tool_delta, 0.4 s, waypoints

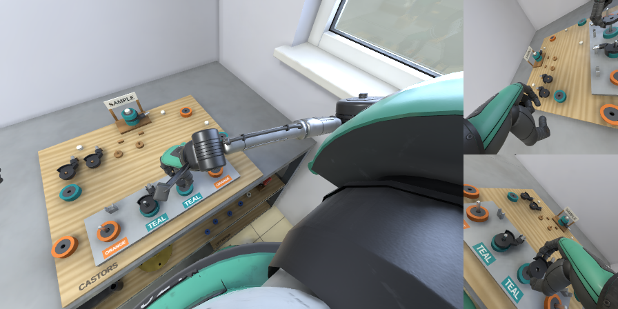R -123 457 244, -1 100 0, -81 0 59, 42, tips 15 18 124, 24 74 125, 6 74 125, -10 43 56, -22 42 51. L -515 399 155, 1 100 -1, -26 0 -97, 12, tips 17 -28 107, 17 -66 108, 7 -44 74, -10 -40 66, -22 -39 59. Base. Camera 554, 4 81 58, 100 -5 0

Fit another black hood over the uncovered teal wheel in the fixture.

R500500524500500500485t502518496i499490499m500491497r500500500l501499501 L500500500500500500499t500501501i501500500m500500500r500500500l500500500 B500500500
